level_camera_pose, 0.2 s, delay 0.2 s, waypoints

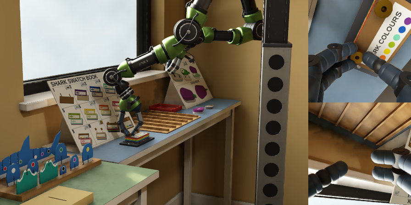R 63 269 2329, -52 85 -5, 21 7 -98, 27, tips 0 -22 129, 12 21 130, -12 22 130. L -95 463 1902, 0 100 1, 99 1 -12, 6, tips 0 12 145, 12 -12 147, -12 -12 146. Base. Camera 1270, 0 18 98, 100 0 0
R516567832448585495521507402027t500500500i500500500m500500500 L476616725500600501599501488006t500500500i500500500m500500500 B500500500

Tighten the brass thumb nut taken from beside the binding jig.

Rt500499500 L476616725500600500547500412000t500490495i500507497m500507497
